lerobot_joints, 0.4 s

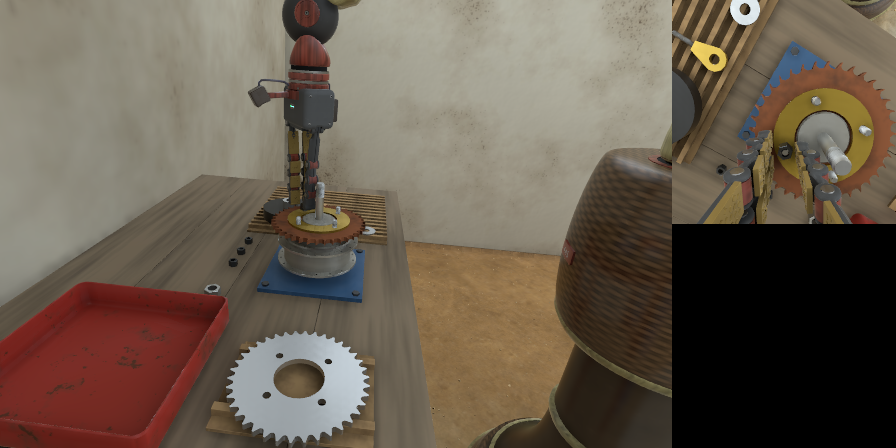R joints -13 34 28 74 0 44 148, 680 150 131, 0 0 -100, -70 72 0, 22. Torso joints 290. Camera 465 744 356, 23 -89 -40, -96 -28 6
{"j1.pos": -12.8, "j2.pos": 33.8, "j3.pos": 27.5, "j4.pos": 74.1, "j5.pos": 0.5, "j6.pos": 44.3, "j7.pos": 148.4, "grip.pos": 17, "t1.pos": 289.6}

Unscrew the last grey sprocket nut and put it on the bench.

{"j1.pos": -12.9, "j2.pos": 33.9, "j3.pos": 27.5, "j4.pos": 74.0, "j5.pos": 0.4, "j6.pos": 44.4, "j7.pos": 162.0, "grip.pos": 7, "t1.pos": 289.6}
